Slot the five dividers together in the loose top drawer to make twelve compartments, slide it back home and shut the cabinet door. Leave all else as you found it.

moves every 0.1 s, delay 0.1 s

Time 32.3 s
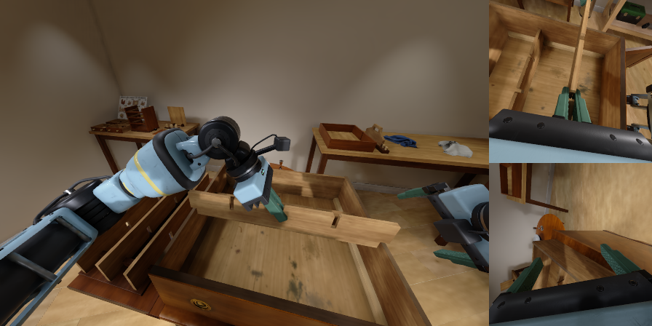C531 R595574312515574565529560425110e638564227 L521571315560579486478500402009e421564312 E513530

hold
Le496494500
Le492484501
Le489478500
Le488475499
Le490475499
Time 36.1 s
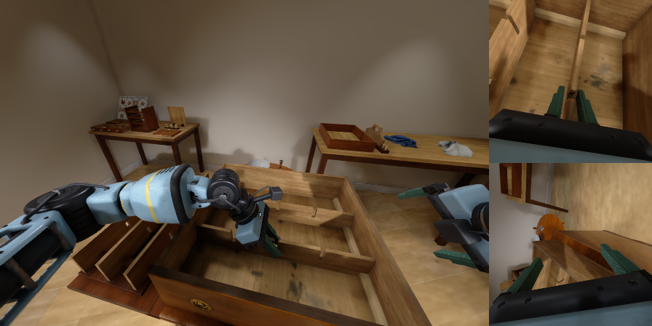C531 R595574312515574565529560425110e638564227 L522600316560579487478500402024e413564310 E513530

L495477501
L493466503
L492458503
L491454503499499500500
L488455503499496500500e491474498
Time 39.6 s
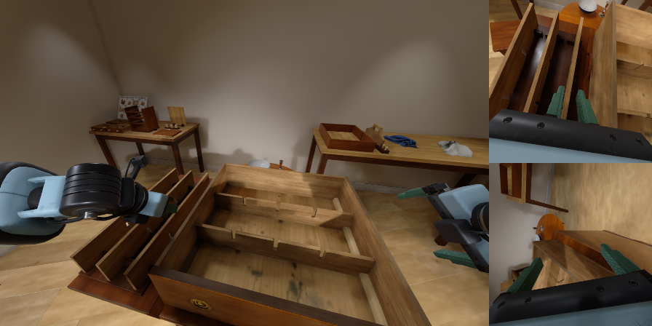C531 R595574312515574565529560425110e638564227 L447587337516578560597499476024e366552277 E513530

hold
L502507505
L503515511
L503520514e507503508
L503520515500499500500
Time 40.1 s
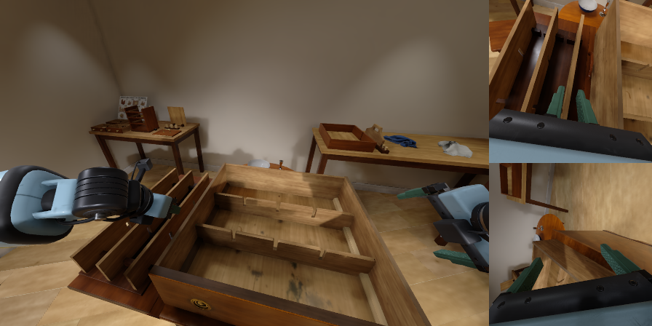C531 R595574312515574565529560425110e638564227 L448593342516579560597499476024e368553279 E513530

L503518514
L503517512
L503515511
L503512509
L501507505
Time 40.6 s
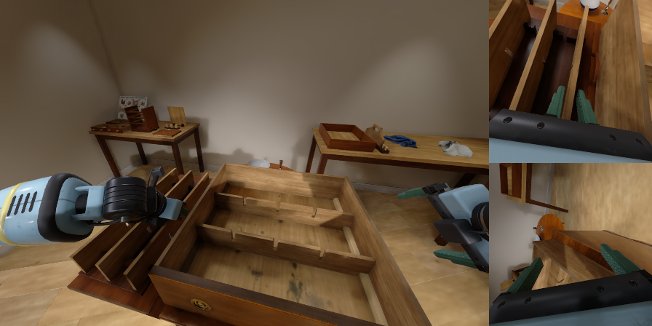C531 R595574312515574565529560425110e638564227 L449601348515579560597499477024e371556283 E513530

hold
hold
L500499500500500500476
hold
hold
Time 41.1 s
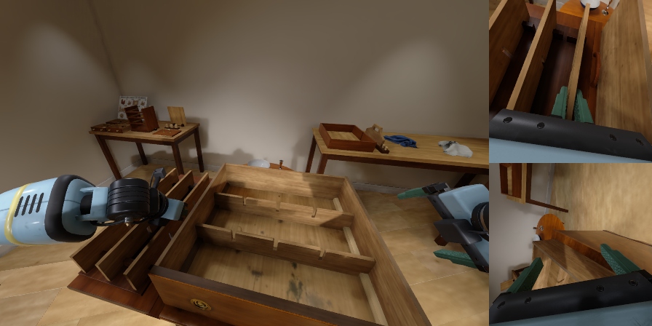C531 R595574312515574565529560425110e638564227 L449601348515579560597499477009e371556283 E513530

hold
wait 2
L500488500
L500475500
L500463500
L501455501e501483502
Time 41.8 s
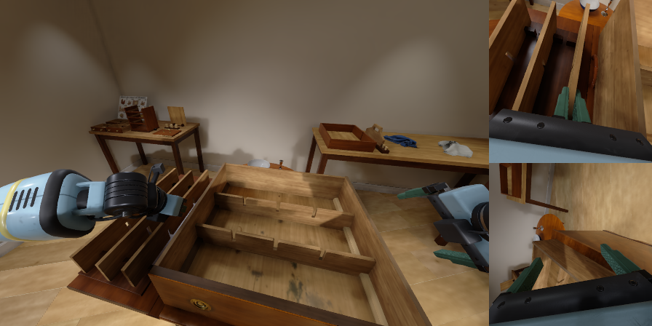C531 R595574312515574565529560425110e638564227 L449594348515579560597499477009e371553283 E513530

L501449501
L502447500
L513452498
L526459495
L540476493e532482528
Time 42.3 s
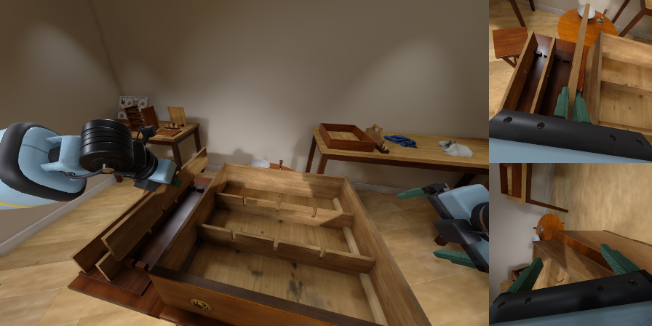C531 R595574312515574565529560425110e638564227 L453568347516579560597499476009e377544290 E513530

L549491491e537486530
L553498490e544490531
L554500490500500500500e547491529
L554501489e547490525
L554501489e549490521
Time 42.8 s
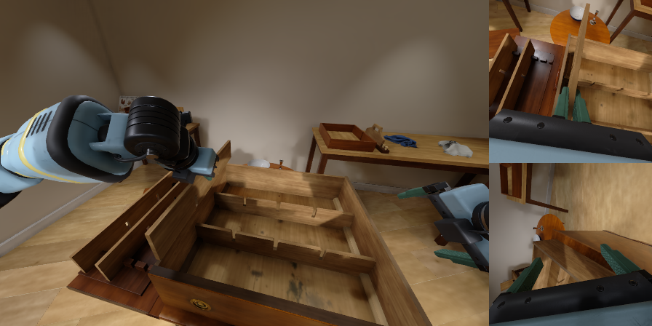C531 R595574312515574565529560425110e638564227 L481564342515579559597499477009e400537305 E513530

L553500489
L553500490
L553502490500500500500
L554500489
L554500489e554492502
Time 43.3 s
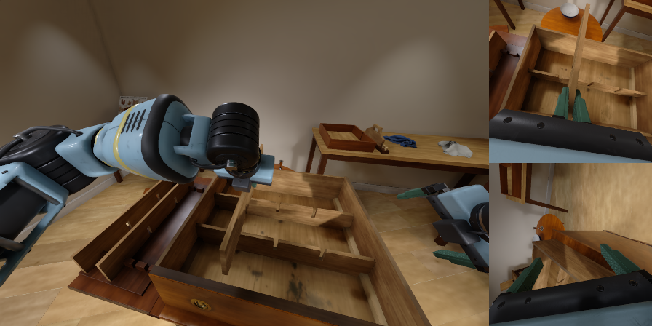C531 R595574312515574565529560425110e638564227 L513565336514579559597499477009e430535312 E513530

L553500489
L553500489501499499500
L553500490
L551502490500500500500
L546504491
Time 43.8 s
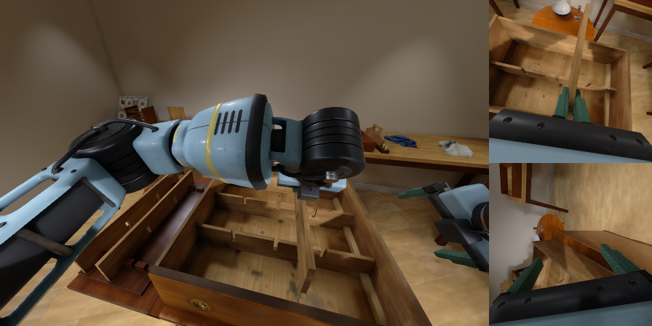C531 R595574312515574565529560425110e637564227 L539565330514579560598499479009e459532308 E513530

L530510494
L514515497
L503511500
L500503501
hold
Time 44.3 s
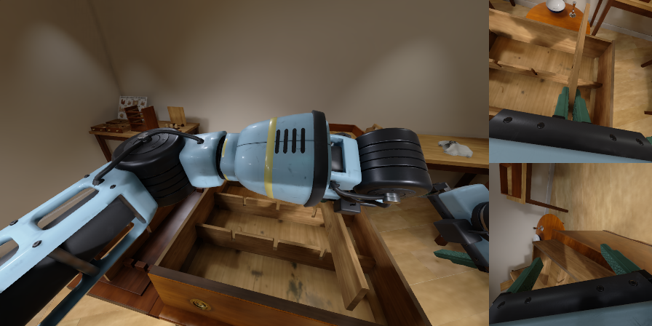C531 R595574312515574565529560425110e638564227 L551570328514579560598499478009e467535306 E513530

hold
hold
hold
L500503500
L500507499
L500510499
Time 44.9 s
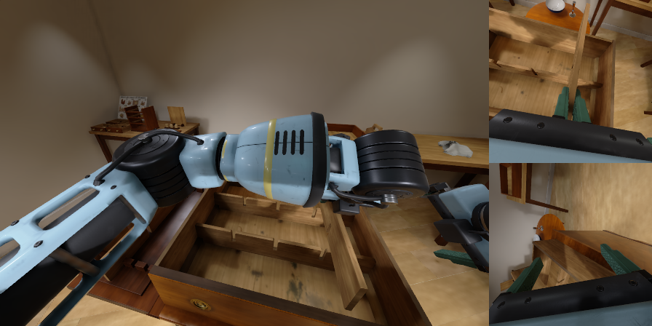C531 R595574312515574565529560425110e638564227 L551572328514579559598499478009e467535306 E513530

L499512500
L499518500
L500523500
L500527499
L500528499
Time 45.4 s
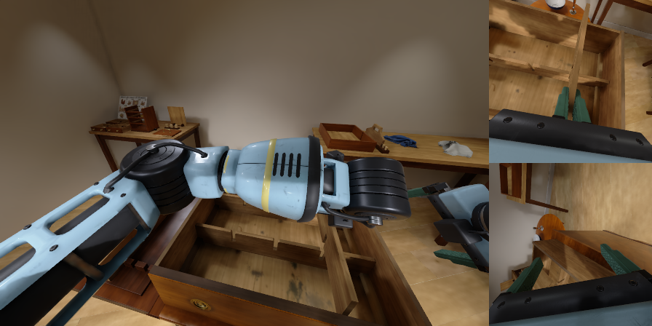C531 R595574312515574565529560425110e638564227 L550583328514579560598499478009e467541307 E513530

L500523499
L500516500
L500508499
hold
L500499500
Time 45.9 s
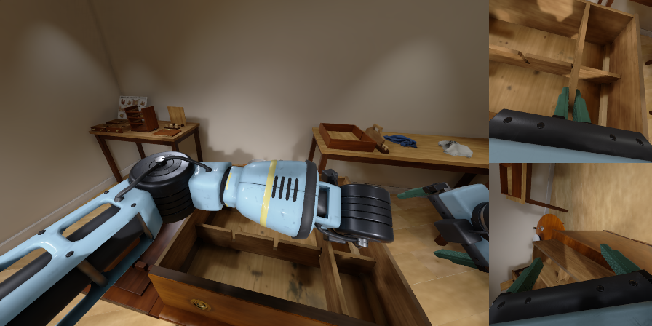C531 R595574312515574565529560425110e638564227 L550590328514579559598499478009e467545308 E513530

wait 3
L500500500
L500501500500499500500
L500503500
L500504500
L500505500
L500505500
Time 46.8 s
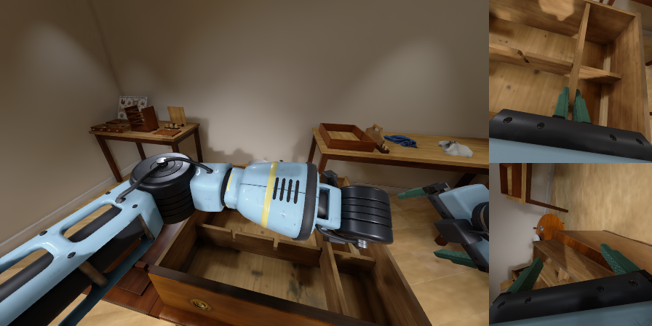C531 R595574312515574565529560425110e638564227 L550592328513579560598499479009e467546308 E513530

L500505499
L500506500
L500506500
L500505500
L500504500
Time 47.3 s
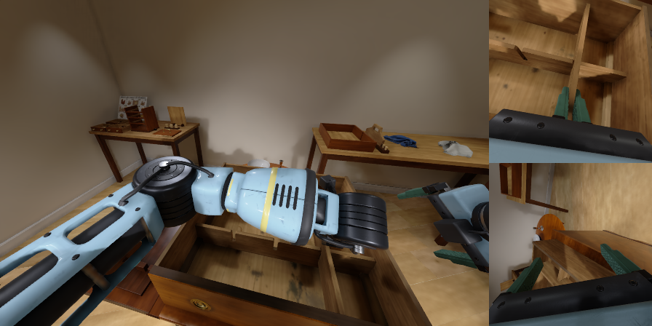C531 R595574312515574565529560425110e638564227 L550595328513579559598499479009e467548308 E513530

L500505500
L500505500
L500505500
L500505499
L500506499
